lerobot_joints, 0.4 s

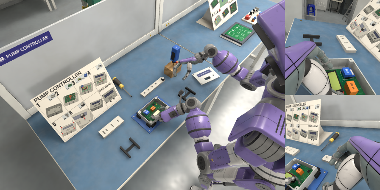R joints 30 27 0 110 63 -72 23, 483 -149 162, -6 70 -71, 100 9 0, 40, tips 15 19 124, 21 74 125, 4 74 125, -12 75 122. L joints 32 8 -47 101 -43 -95 136, 488 84 57, 71 -10 -70, -15 -99 -2, 39, tips 15 -10 125, 15 -84 125, 6 -44 74, -10 -40 66. Torso joints 477. Base. Camera 214 596 1006, 35 -48 -80, -82 -57 -2
{"right_j1.pos": 30.5, "right_j2.pos": 27.1, "right_j3.pos": 0.4, "right_j4.pos": 109.7, "right_j5.pos": 63.1, "right_j6.pos": -72.1, "right_j7.pos": 23.3, "right_grip.pos": 42, "right_thumb_x.pos": 15.3, "right_thumb_y.pos": 19.2, "right_thumb_z.pos": 124.0, "right_index_x.pos": 21.1, "right_index_y.pos": 74.3, "right_index_z.pos": 125.0, "right_middle_x.pos": 3.9, "right_middle_y.pos": 74.0, "right_middle_z.pos": 125.0, "right_ring_x.pos": -12.2, "right_ring_y.pos": 74.9, "right_ring_z.pos": 121.7, "left_j1.pos": 31.8, "left_j2.pos": 7.6, "left_j3.pos": -46.8, "left_j4.pos": 100.8, "left_j5.pos": -43.0, "left_j6.pos": -94.8, "left_j7.pos": 136.3, "left_grip.pos": 41, "left_thumb_x.pos": 15.2, "left_thumb_y.pos": -9.9, "left_thumb_z.pos": 124.6, "left_index_x.pos": 14.9, "left_index_y.pos": -83.9, "left_index_z.pos": 125.4, "left_middle_x.pos": 5.9, "left_middle_y.pos": -43.6, "left_middle_z.pos": 74.0, "left_ring_x.pos": -10.0, "left_ring_y.pos": -40.2, "left_ring_z.pos": 65.7, "t1.pos": 476.5, "forward.pos": 0.0, "left.pos": 0.0, "turn_left.pos": 0.0}

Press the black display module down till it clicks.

{"right_j1.pos": 30.5, "right_j2.pos": 27.2, "right_j3.pos": 0.4, "right_j4.pos": 109.8, "right_j5.pos": 63.1, "right_j6.pos": -72.1, "right_j7.pos": 23.4, "right_grip.pos": 42, "right_thumb_x.pos": 15.4, "right_thumb_y.pos": 18.8, "right_thumb_z.pos": 124.1, "right_index_x.pos": 21.1, "right_index_y.pos": 74.5, "right_index_z.pos": 125.1, "right_middle_x.pos": 3.9, "right_middle_y.pos": 74.2, "right_middle_z.pos": 125.0, "right_ring_x.pos": -12.2, "right_ring_y.pos": 74.7, "right_ring_z.pos": 121.7, "left_j1.pos": 33.0, "left_j2.pos": 7.7, "left_j3.pos": -47.1, "left_j4.pos": 102.4, "left_j5.pos": -42.1, "left_j6.pos": -96.9, "left_j7.pos": 134.8, "left_grip.pos": 41, "left_thumb_x.pos": 15.7, "left_thumb_y.pos": -9.5, "left_thumb_z.pos": 124.6, "left_index_x.pos": 14.9, "left_index_y.pos": -84.6, "left_index_z.pos": 125.4, "left_middle_x.pos": 6.0, "left_middle_y.pos": -43.7, "left_middle_z.pos": 74.2, "left_ring_x.pos": -10.0, "left_ring_y.pos": -40.4, "left_ring_z.pos": 65.3, "t1.pos": 476.2, "forward.pos": 0.1, "left.pos": -0.2, "turn_left.pos": 0.0}
